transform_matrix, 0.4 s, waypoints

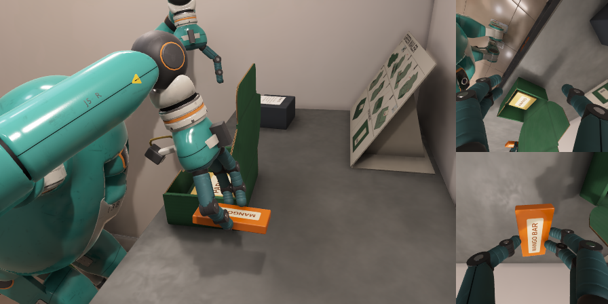R 462 -333 1003, 32 -4 -95, 13 99 0, 40, tips 0 -26 145, 12 34 146, -12 28 146. L 344 183 1054, 15 -20 -97, 93 36 7, 98, tips 0 58 146, 12 -57 147, -12 -57 147. Base. Camera 516 -779 1321, -10 89 -44, 99 8 -7
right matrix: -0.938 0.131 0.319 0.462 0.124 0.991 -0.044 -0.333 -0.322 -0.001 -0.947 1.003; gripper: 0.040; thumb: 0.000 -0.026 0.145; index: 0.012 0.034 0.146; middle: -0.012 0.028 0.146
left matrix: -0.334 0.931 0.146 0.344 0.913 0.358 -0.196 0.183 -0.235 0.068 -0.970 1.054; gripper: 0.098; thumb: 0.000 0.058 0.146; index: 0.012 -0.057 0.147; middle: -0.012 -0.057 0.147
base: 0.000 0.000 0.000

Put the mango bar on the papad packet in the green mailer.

right matrix: -0.941 0.131 0.312 0.377 0.125 0.991 -0.038 -0.284 -0.314 0.004 -0.949 1.003; gripper: 0.025; thumb: 0.000 -0.011 0.140; index: 0.012 0.024 0.144; middle: -0.012 0.012 0.142
left matrix: -0.334 0.931 0.147 0.344 0.913 0.358 -0.195 0.183 -0.234 0.069 -0.970 1.054; gripper: 0.099; thumb: 0.000 0.059 0.145
